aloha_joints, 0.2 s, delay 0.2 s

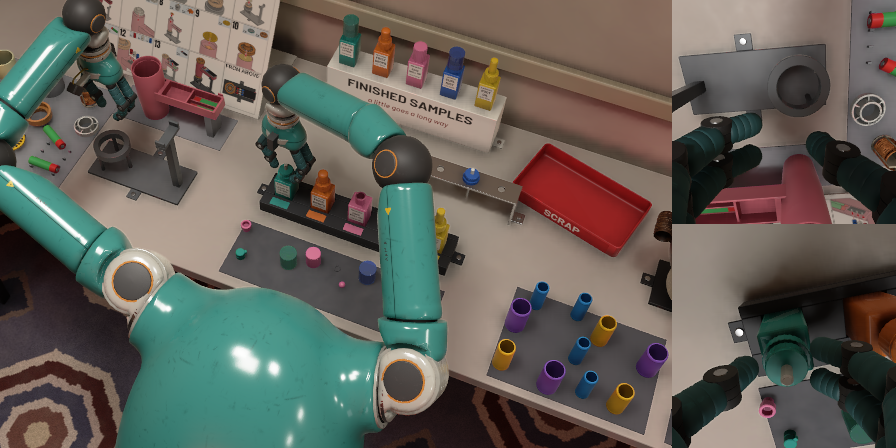R joints 160 18 -113 67 139 -74 166, 493 138 103, -2 0 -100, -19 -98 0, 33, tips 0 -25 145, 12 25 147, -12 25 147. L joints 150 108 -96 93 -74 108 97, 456 482 183, 0 0 -100, 17 99 0, 28, tips 0 23 146, 12 -22 147, -12 -22 146. Torso joints 283. Base. Camera -477 -301 1520, 52 18 -84, 35 -94 2
[2.618, 1.892, -1.675, 1.624, -1.300, 1.882, 1.685, 0.22, 0.000, 0.023, 0.146, 0.012, -0.022, 0.147, -0.012, -0.022, 0.146, 2.787, 0.313, -1.977, 1.170, 2.432, -1.296, 2.905, 0.26, 0.000, -0.025, 0.145, 0.012, 0.025, 0.147, -0.012, 0.025, 0.147, 0.283, 0.000, 0.000, 0.000]

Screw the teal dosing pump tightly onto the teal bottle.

[2.618, 1.892, -1.674, 1.623, -1.300, 1.883, 1.685, 0.22, 0.000, 0.023, 0.146, 0.012, -0.022, 0.147, -0.012, -0.022, 0.146, 2.684, 0.360, -1.782, 1.192, 2.229, -1.382, 2.145, 0.26, 0.000, -0.026, 0.145, 0.012, 0.025, 0.146, -0.012, 0.024, 0.147, 0.283, 0.000, 0.000, 0.000]
